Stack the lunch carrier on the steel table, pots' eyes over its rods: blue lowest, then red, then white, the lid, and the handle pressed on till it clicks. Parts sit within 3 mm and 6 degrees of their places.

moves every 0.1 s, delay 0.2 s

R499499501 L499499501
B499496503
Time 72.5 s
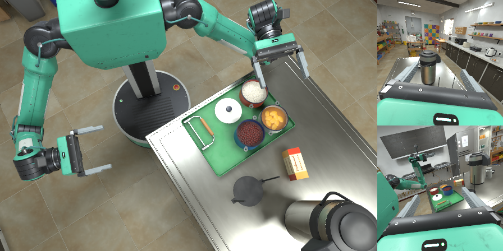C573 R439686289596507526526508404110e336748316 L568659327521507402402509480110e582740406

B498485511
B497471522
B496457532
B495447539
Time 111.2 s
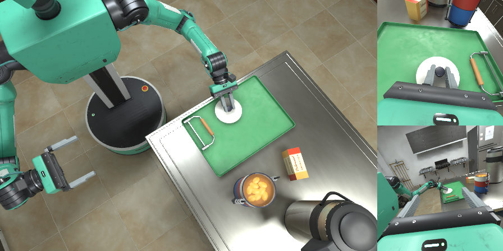C573 R424686282586507550549508413110e317748282 L547760345531560426408499461025e494764464

L499472501
L499479500
L499489500
L499495501
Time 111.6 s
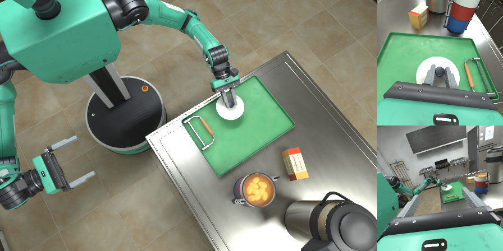C573 R424686283586507550549508413110e317748282 L547749345531560426408499461025e500761462

hold
hold
L500490493
L502481483500499500500
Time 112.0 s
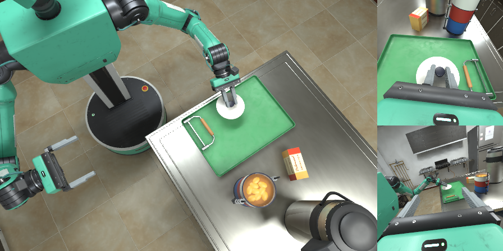C573 R424686283586507550549508413110e317748282 L547748345531559426408499461025e501761462

L505474471500498500500
L507470463
L507467458499498500500
L507467456
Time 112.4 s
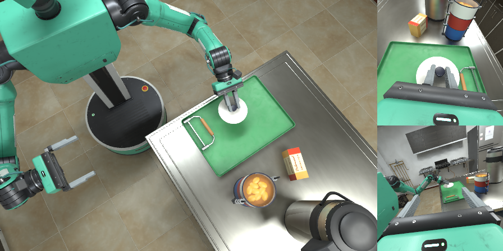C573 R424686282586507550549508413110e317748282 L549739334532560427409499459025e512757449

L507468455500498499500e526488442
L507469455500498499500e520488440
L507470454499498500500e515487440
L507470453e511484442
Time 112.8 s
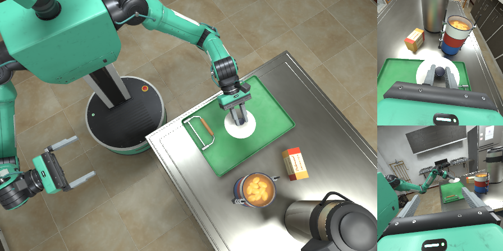C573 R424686282586507550549508413110e318748282 L552726315535560428410500456025e524752426

L507472453499499500500e507483442
L507473453499498500500
L508474452499498499500
L508475452500498499500
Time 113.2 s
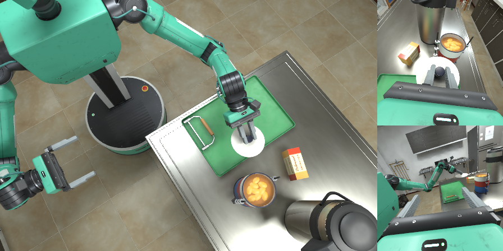C573 R424686283586507550549508413110e317748282 L556714294536560428411499454025e528744402

L508477451500498500500
L508480449499498500500
L507487450e496473461
L507493452499499499500e500469470
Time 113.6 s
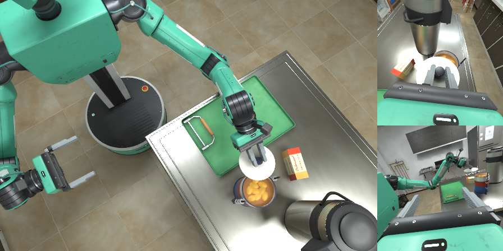C573 R424686282586507550549508413110e317748282 L560705273539560430413499451025e527733381

L506502464499498499500e502476482
L503510478e499490490
L501510491
hold
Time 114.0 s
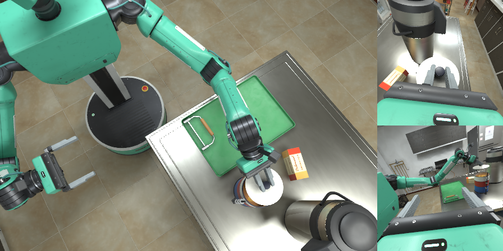C573 R424686282586507550549508413110e317748282 L563706257541559431414500449025e527724373

L499500501
hold
L499501501
L499508501
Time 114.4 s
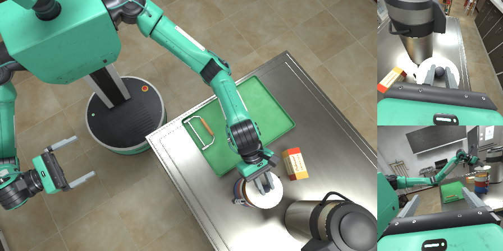C573 R424686282586507550549508413110e317748282 L563707256541559430414500449025e527724373

L499516501
L499523502
L499525502
L499521501
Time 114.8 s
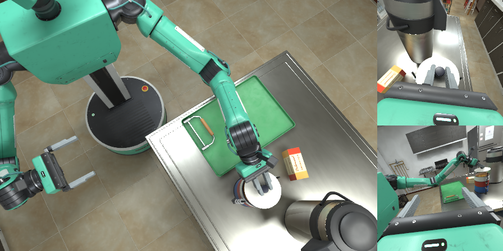C573 R424686282586507550549508413110e317748282 L563713256541559430414500449025e527727375

L499515501
L499510501
L499507501
L500503501
